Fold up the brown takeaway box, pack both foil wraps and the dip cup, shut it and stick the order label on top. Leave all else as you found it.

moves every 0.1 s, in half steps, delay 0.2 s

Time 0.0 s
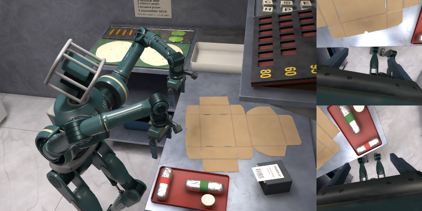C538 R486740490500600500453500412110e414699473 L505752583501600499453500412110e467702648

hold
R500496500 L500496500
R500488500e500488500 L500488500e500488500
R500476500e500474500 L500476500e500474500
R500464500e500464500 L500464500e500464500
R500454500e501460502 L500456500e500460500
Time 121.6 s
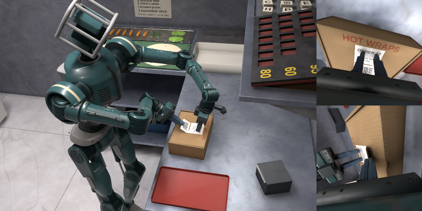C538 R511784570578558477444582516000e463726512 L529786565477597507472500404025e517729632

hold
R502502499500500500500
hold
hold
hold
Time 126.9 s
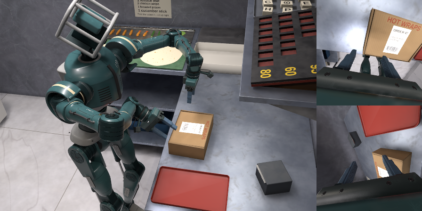C538 R496760530577560478443580517070e444697474 L525760603496599491472490405070e501716678

hold
hold
hold
hold
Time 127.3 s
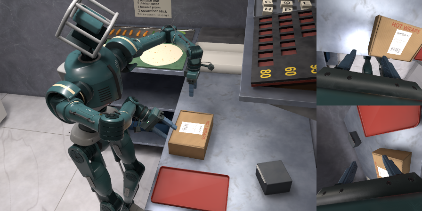C538 R496760530577560478443580517070e444697474 L526759605497599490472490405070e499715679

hold
R498500501
hold
hold
hold
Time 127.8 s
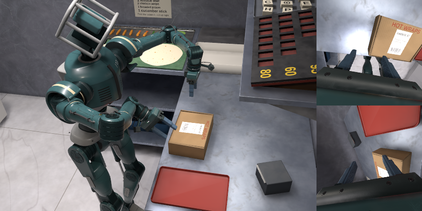C538 R495760530577560478443580517070e444697474 L526759605497599490472490405070e499715679

hold
hold
hold
hold
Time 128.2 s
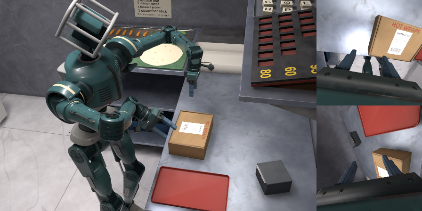C538 R495760530577560478443580517070e444697474 L526759605497599490472490405070e499715679

hold
hold
hold
hold
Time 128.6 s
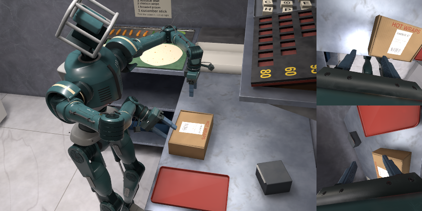C538 R495760530577560478443580517070e444697474 L526760605497599490472490405070e499715679

done
